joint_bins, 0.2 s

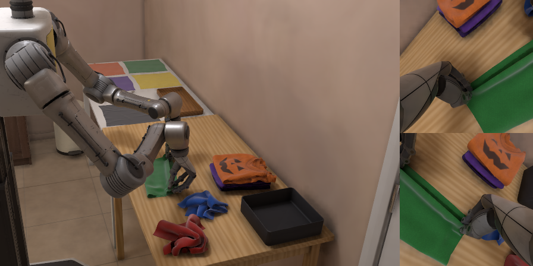R joints 33 25 -60 98 34 -88 64, 512 -72 809, -50 -2 -87, 87 3 -50, 0, tips 17 41 135, 25 53 135, 6 53 136, -11 51 132. L joints 27 28 -47 97 33 -88 47, 535 160 807, -49 4 -87, -86 8 50, 0, tips 18 -46 132, 25 -59 135, 7 -57 134, -11 -55 131. Torso joints 849. Base. Camera 230 -1492 1747, 23 87 -44, 97 -24 4

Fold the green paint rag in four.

129 128 129 126 129 129 127 0 128 128 128 128 128 128 128 128 128 128 128 128 129 127 128 126 129 128 127 0 128 128 128 128 128 128 128 128 128 128 128 128 128 128 128 128
